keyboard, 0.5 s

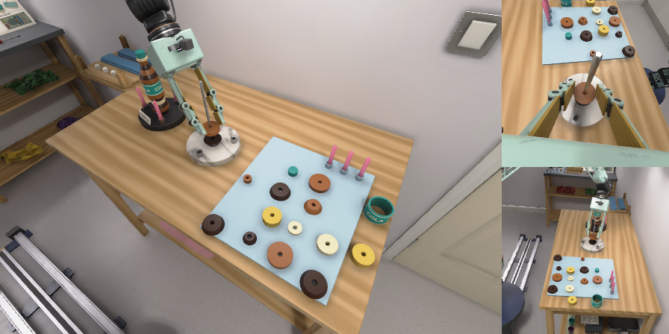R -139 461 568, 37 83 -41, -74 0 -68, 56. Camera 567, -2 76 64, 100 3 0

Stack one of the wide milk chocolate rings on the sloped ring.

> f31 x5
